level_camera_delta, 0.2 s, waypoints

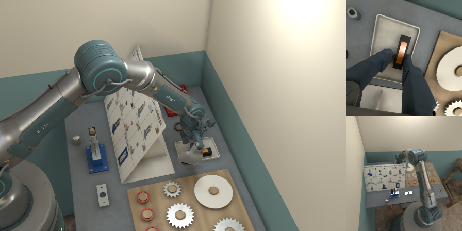R 135 1118 849, 20 98 4, 23 -1 -97, 29. Base. Camera 1145, 3 73 68, 100 -4 0

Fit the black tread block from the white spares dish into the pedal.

R501505500500500500500 B500500500
